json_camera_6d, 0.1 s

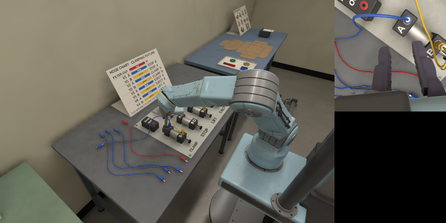R -10 24 876, -9 40 91, 98 -11 15, 26. Base. Camera 747, -1 -76 -64
{"arm": {"position": [-0.010, 0.024, 0.876], "rotation": [-0.163, -0.911, 0.380, 0.982, -0.114, 0.148], "gripper": 0.026}, "base": [0.000, 0.000, 0.000]}

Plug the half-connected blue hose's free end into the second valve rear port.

{"arm": {"position": [-0.058, 0.020, 0.873], "rotation": [-0.032, -0.844, 0.535, 0.997, 0.009, 0.074], "gripper": 0.025}, "base": [0.000, 0.000, 0.000]}
